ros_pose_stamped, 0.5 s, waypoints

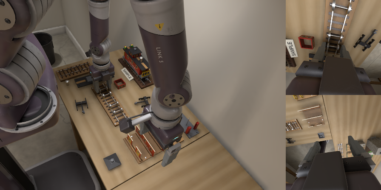R 308 -365 1057, 0 0 -100, 0 -100 0, 94. L 355 71 844, -1 -1 -100, -100 0 1, 50. Base. Camera 89 -555 1563, 42 52 -75, 84 -53 10
right_pose: {position: {x: 0.3084, y: -0.3651, z: 1.0566}, orientation: {x: -1.000, y: 0.000, z: 0.001, w: 0.001}}
right_gripper: {position: 0.0940}
left_pose: {position: {x: 0.3551, y: 0.0712, z: 0.8443}, orientation: {x: 0.707, y: -0.707, z: 0.001, w: 0.004}}
left_gripper: {position: 0.0497}
base: {forward: 0.0000, left: 0.0000, turn_left: 0.000}

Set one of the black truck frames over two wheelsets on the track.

right_pose: {position: {x: 0.3084, y: -0.3652, z: 1.0565}, orientation: {x: -1.000, y: 0.000, z: 0.002, w: 0.001}}
left_pose: {position: {x: 0.3148, y: 0.0645, z: 0.8697}, orientation: {x: 0.681, y: -0.732, z: 0.002, w: 0.003}}
left_gripper: {position: 0.0607}
base: {forward: 0.0001, left: 0.0000, turn_left: 0.000}
